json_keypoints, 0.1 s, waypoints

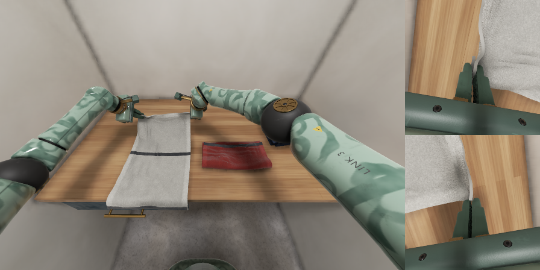R 724 52 912, 55 26 -79, 82 0 57, 2. L 704 307 910, 55 -26 -79, -82 -1 -57, 5. Base. Head 0 46. Camera 167 0 1325, 70 0 -72, 0 -100 0
{"right": {"points": [658.1, 20.3, 1007.6, 715.0, 51.7, 906.1, 732.9, 51.7, 918.4]}, "left": {"points": [638.5, 337.7, 1005.7, 694.1, 306.4, 903.3, 714.5, 306.7, 917.3]}, "base": [0.0, 0.0, 0.000], "head": [0.000, 0.799]}

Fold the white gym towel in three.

{"right": {"points": [637.0, 28.0, 1022.7, 695.6, 59.3, 922.2, 711.9, 59.4, 933.8]}, "left": {"points": [626.4, 340.6, 1017.9, 683.7, 309.2, 916.6, 702.7, 309.4, 930.0]}, "base": [0.5, 0.0, 0.000], "head": [0.007, 0.800]}
